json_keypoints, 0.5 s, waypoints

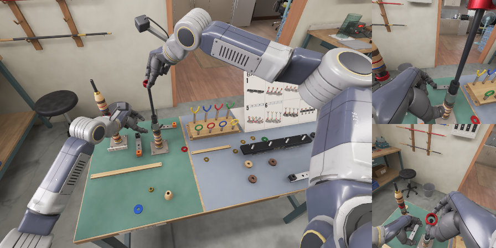R 617 2 356, -4 47 -88, 100 8 0, 15, tips 15 26 124, 15 67 125, 7 44 68, -10 41 60, -21 41 54. L 615 52 168, 13 -62 -77, -99 -13 -6, 33, tips 15 -14 125, 15 -80 126, 6 -43 70, -10 -40 62, -22 -40 56. Base. Head -12 45. Camera 114 -17 651, 69 -15 -71, -21 -98 0
{"right": {"points": [621.8, -54.5, 462.2, 599.9, 0.4, 356.3, 634.6, 3.3, 356.4], "thumb": [15.3, 25.8, 124.4], "index": [15.0, 67.4, 125.2], "middle": [6.5, 43.8, 67.5], "ring": [-10.2, 41.1, 59.6], "little": [-21.3, 40.9, 53.7]}, "left": {"points": [598.7, 126.7, 260.8, 588.7, 48.6, 166.5, 640.7, 55.7, 169.8], "thumb": [15.2, -13.6, 124.6], "index": [15.2, -79.7, 126.0], "middle": [6.0, -42.8, 70.3], "ring": [-10.1, -40.3, 62.0], "little": [-21.6, -39.9, 56.1]}, "base": [0.0, 0.0, 0.000], "head": [-0.208, 0.787]}

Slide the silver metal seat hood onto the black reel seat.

{"right": {"points": [622.2, -55.4, 354.5, 607.7, 0.1, 248.6, 627.6, 1.8, 248.6], "thumb": [15.3, 30.7, 123.5], "index": [15.8, 62.4, 123.5], "ring": [-10.4, 41.3, 59.5], "little": [-20.8, 40.9, 53.5]}, "left": {"points": [542.6, 151.3, 214.1, 571.0, 50.9, 149.2, 617.9, 76.6, 152.0], "thumb": [14.9, -13.1, 124.6], "index": [15.3, -80.1, 126.0], "middle": [6.0, -43.7, 74.3], "ring": [-10.1, -40.3, 65.2], "little": [-20.9, -39.9, 58.8]}, "base": [0.0, 0.1, 0.000]}
